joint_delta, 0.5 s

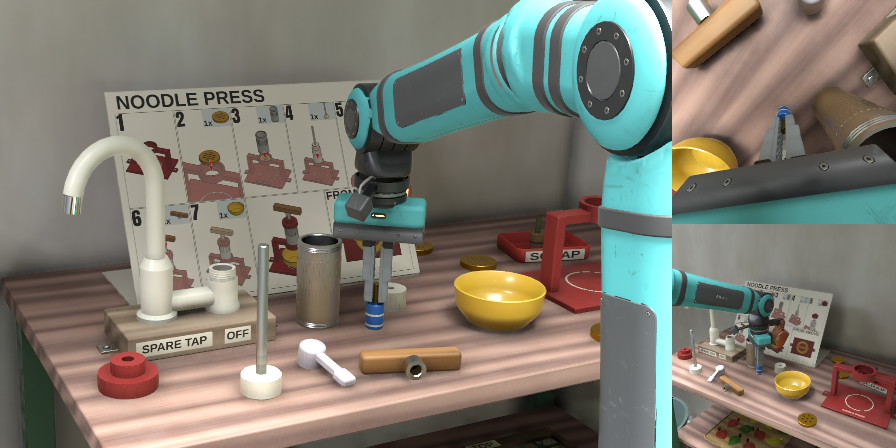R joints 25 4 106 0 71 27, 622 -258 49, 0 0 -100, 79 62 0, 7. Camera -227 665 515, 68 -68 -29, -70 -72 4

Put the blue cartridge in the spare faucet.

R500493488500519500493
